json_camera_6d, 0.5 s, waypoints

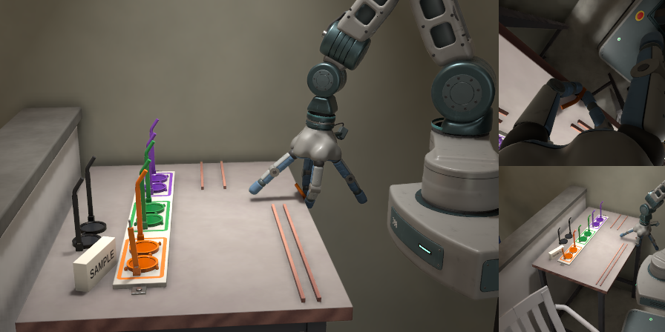R 126 69 1392, -12 95 30, 9 31 -95, 5, tips 0 -12 158, 118 0 143, 0 12 158, -118 0 143. Base. Camera 494, 0 -95 -31
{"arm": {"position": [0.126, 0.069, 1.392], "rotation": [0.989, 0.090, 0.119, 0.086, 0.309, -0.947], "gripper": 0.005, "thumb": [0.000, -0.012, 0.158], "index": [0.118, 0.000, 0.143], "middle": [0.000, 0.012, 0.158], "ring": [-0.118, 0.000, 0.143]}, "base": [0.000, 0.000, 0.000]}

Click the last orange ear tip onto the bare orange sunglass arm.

{"arm": {"position": [0.126, 0.076, 1.395], "rotation": [0.980, 0.142, 0.136, 0.087, 0.310, -0.947], "gripper": 0.000, "thumb": [0.000, -0.010, 0.157], "index": [0.117, 0.000, 0.143], "middle": [0.000, 0.008, 0.156], "ring": [-0.117, 0.000, 0.143]}, "base": [0.000, 0.000, 0.000]}
